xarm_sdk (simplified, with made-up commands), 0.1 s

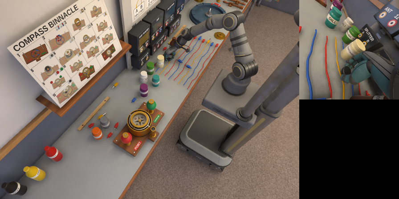R 529 -23 29, 0 0 -100, 70 71 0, 23, tips 13 21 104, 20 55 105, 5 57 105. Base. Camera 104 894 1069, 29 -45 -85, -83 -55 1
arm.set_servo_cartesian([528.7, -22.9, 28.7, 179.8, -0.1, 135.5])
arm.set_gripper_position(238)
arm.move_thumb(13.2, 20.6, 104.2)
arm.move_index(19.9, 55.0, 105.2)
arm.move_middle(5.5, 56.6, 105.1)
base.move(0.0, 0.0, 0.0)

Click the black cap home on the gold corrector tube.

arm.set_servo_cartesian([528.6, -22.6, 68.4, 179.8, -0.1, 135.5])
arm.set_gripper_position(77)
arm.move_thumb(14.2, 40.6, 98.2)
arm.move_index(18.9, 45.0, 102.2)
arm.move_middle(4.5, 46.6, 101.1)
